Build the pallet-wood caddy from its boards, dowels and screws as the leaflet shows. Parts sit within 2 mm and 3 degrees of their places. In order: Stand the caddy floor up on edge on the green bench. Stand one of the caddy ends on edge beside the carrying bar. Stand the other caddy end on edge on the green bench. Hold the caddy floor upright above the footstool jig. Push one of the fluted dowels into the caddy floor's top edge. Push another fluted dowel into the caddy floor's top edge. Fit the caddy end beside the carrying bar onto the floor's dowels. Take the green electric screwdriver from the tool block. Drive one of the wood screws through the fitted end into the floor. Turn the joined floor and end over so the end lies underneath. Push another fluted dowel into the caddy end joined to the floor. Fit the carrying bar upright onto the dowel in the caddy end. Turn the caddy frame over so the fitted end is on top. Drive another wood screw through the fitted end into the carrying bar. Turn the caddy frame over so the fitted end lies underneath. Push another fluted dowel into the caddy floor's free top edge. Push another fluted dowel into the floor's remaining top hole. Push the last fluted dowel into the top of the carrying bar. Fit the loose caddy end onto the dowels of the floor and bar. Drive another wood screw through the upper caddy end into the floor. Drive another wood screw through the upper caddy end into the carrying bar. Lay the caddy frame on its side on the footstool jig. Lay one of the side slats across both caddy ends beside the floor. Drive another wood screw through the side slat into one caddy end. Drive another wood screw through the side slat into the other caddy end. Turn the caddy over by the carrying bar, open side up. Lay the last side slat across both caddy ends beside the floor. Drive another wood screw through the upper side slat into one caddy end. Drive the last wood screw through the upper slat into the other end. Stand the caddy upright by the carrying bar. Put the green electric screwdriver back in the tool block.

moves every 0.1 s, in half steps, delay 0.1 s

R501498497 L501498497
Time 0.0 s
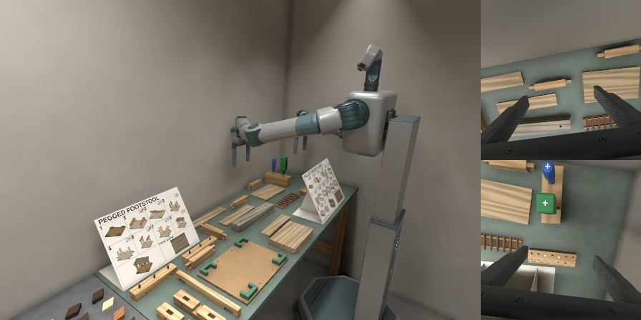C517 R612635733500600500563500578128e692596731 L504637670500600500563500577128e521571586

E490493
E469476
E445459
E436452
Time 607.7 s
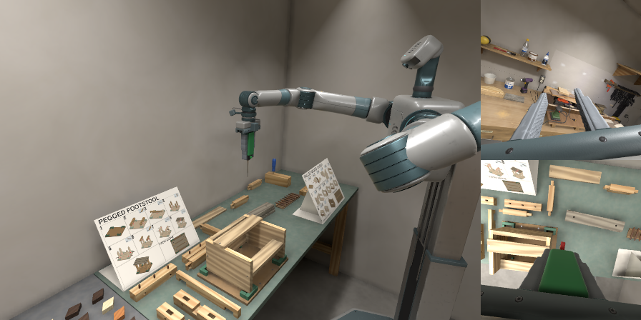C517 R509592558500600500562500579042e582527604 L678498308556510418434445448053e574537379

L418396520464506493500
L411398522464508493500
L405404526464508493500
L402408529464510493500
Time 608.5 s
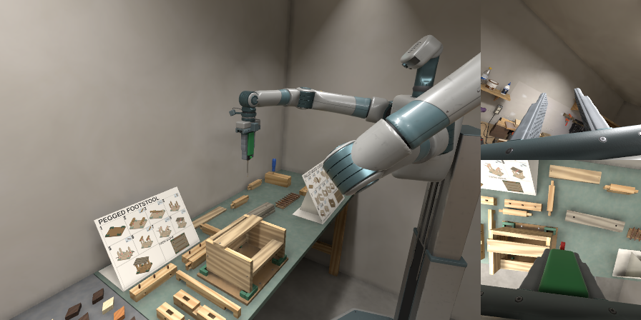C517 R509592558500600500562500579042e582527604 L642464317545468416425436484053e560547395

L386436543468518491500e473552548
L382442544468520491500e476550550
L388452544470520493500e482550543
L424468532480514496500
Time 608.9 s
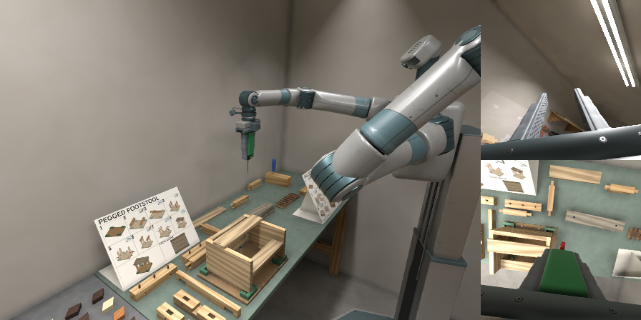C517 R509592558500600500562500579042e582526604 L620454324534451420421439505053e556555403

L466484517
L495492506
hold
hold
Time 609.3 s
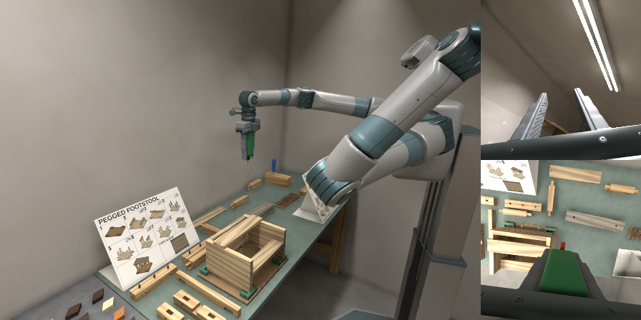C517 R509592558500600500562500579042e582526604 L615452326531447421421440510053e555557404

hold
hold
L506498505
L506496506
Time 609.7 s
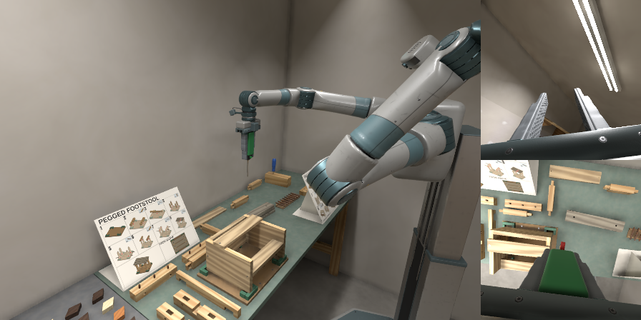C517 R509592558500600500562500579042e582526604 L615452326531447421421440510053e555557404

hold
hold
L507498502
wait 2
L464486518491508497500
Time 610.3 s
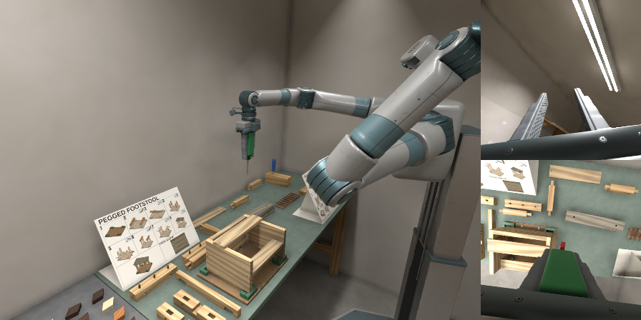C517 R509592558500600500562500579042e582526604 L616452326531447421421440510053e555557404

L423476535484516495500
L388472550477522493500
L379476555477524493500
L378482558476524491500
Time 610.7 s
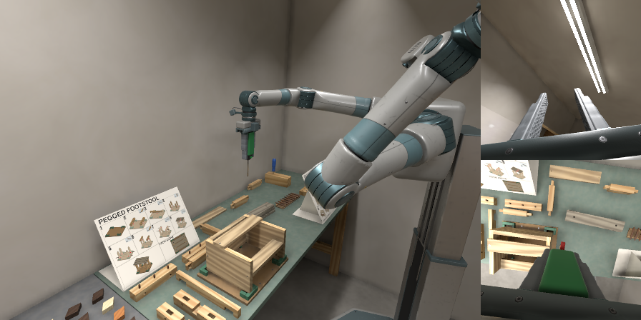C517 R509592558500600500562500579042e582526604 L602449332522439424420444522053e554564409

L380486557476526491500
L382492558478526490500
L382498558480528490500e510564524
L381506561482528489500e514566523
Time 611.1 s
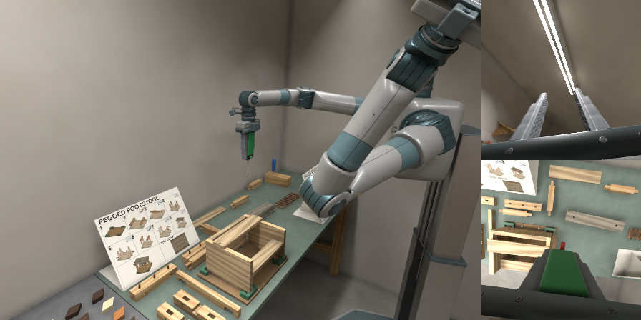C517 R509592558500600500562500579042e582526604 L582447340509429430422451539053e554571413

L380512563482530489500
L380518565482530489500
L383524567484530488500
L385530568486530488500
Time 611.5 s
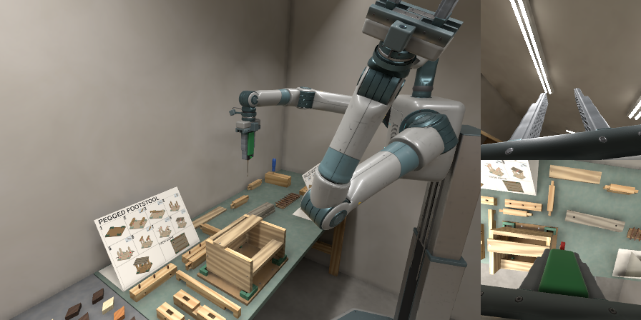C517 R509592558500600500562500579042e582526604 L558450352490421439429463559053e557584417

L388534569488532487500
L390540569488532487500
L392546568489532487500
L394552569491532484500
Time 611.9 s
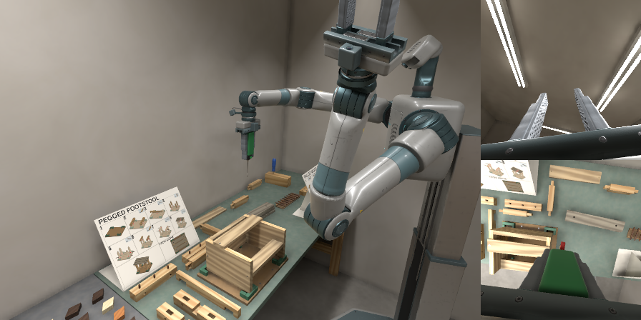C517 R509592558500600500562500579042e582526604 L540456362476419447437472572053e560591419

L397558573493532483500
L402564573493534483500
L403568573495534483500
L409574571496534482500
